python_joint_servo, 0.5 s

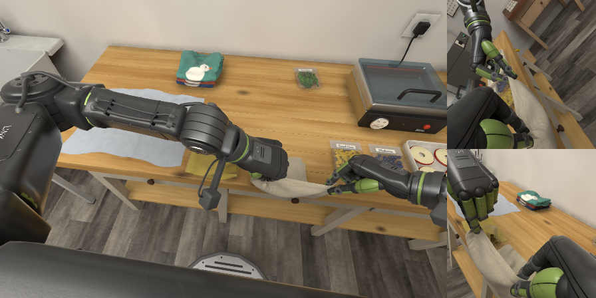R joints 78 94 -102 135 102 -23 -4, 323 -208 981, -9 45 -89, 83 53 18, 0, tips 15 43 126, 16 57 127, 6 45 63, -10 43 56, -22 42 51. L joints 77 30 -90 129 58 -52 11, 327 -57 987, 21 -10 -97, 2 99 -10, 0, tips 16 -42 126, 16 -56 127, 7 -45 63, -10 -43 56, -22 -41 51. Torso joints 468. Base. Head 8 56. Camera 104 9 1425, 55 8 -83, 14 -99 0
right.servo_j([1.367, 1.643, -1.777, 2.361, 1.780, -0.405, -0.069])
right.gripper.move(0.000)
right.move_thumb(0.015, 0.043, 0.126)
right.move_index(0.016, 0.057, 0.127)
right.move_middle(0.006, 0.045, 0.063)
right.move_ring(-0.010, 0.043, 0.056)
right.move_little(-0.022, 0.042, 0.051)
left.servo_j([1.348, 0.524, -1.562, 2.256, 1.008, -0.908, 0.190])
left.gripper.move(0.000)
left.move_thumb(0.016, -0.042, 0.126)
left.move_index(0.016, -0.056, 0.127)
left.move_middle(0.007, -0.045, 0.063)
left.move_ring(-0.010, -0.043, 0.056)
left.move_little(-0.022, -0.041, 0.051)
torso.move(0.468)
base.move(0.000, 0.000, 0.000)
head.move(0.141, 0.977)

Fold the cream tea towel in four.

right.servo_j([1.344, 1.557, -1.782, 2.287, 1.811, -0.468, -0.016])
right.move_thumb(0.017, 0.065, 0.118)
right.move_index(0.020, 0.035, 0.118)
right.move_ring(-0.011, 0.043, 0.056)
right.move_little(-0.021, 0.042, 0.051)
left.servo_j([1.321, 0.537, -1.585, 2.166, 1.162, -0.837, 0.087])
left.move_thumb(0.017, -0.064, 0.118)
left.move_index(0.020, -0.031, 0.117)
left.move_little(-0.021, -0.041, 0.052)
head.move(0.139, 0.976)
